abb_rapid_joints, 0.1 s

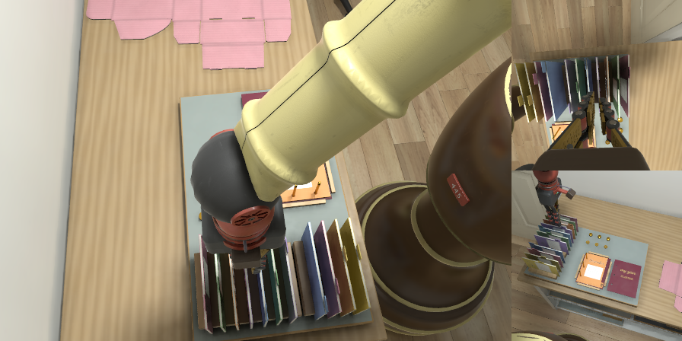R joints -2 24 30 85 3 42 -78, 629 29 946, -2 3 -100, 98 -21 -3, 8. Torso joints 279. Base. Camera 670 167 1555, -14 -40 -91, -95 30 1
MoveAbsJ [-1.9,24.3,29.9,84.9,2.5,41.9,-77.9], vmax, fine, tool0;
g_MoveTo 8.0;
Set_torso [279.4];
Set_base [0.0,0.0,0.0];

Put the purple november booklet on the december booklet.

MoveAbsJ [-3.1,25.2,30.8,84.7,0.5,38.7,-76.7], vmax, fine, tool0;
g_MoveTo 9.0;
